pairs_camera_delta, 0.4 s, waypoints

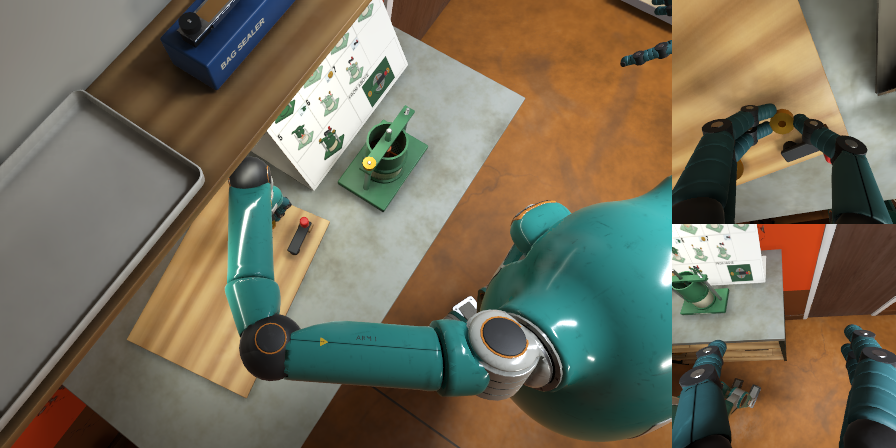R 573 -354 877, -58 -16 80, 56 -79 25, 126, tips 0 -75 146, 12 74 147, -12 74 147. L -147 -6 1046, 1 32 95, 83 -53 17, 18, tips 0 18 145, 12 -16 146, -12 -19 147. Base. Camera 1048, -1 -30 -95

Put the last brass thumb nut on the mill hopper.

R: position x=+0 y=+0 z=+0 thumb thumb_x=+0 thumb_y=+0 thumb_z=+0 index index_x=+0 index_y=+0 index_z=+0 middle middle_x=+0 middle_y=+0 middle_z=+0 | L: position x=+43 y=-44 z=-34 rotation rx=+5.0 ry=-8.2 rz=-20.0 grip=-15 thumb thumb_x=+0 thumb_y=-7 thumb_z=-2 index index_x=+0 index_y=+3 index_z=-1 middle middle_x=+0 middle_y=+8 middle_z=-2 | base forward=+0 left=+0 turn_left=+0.0
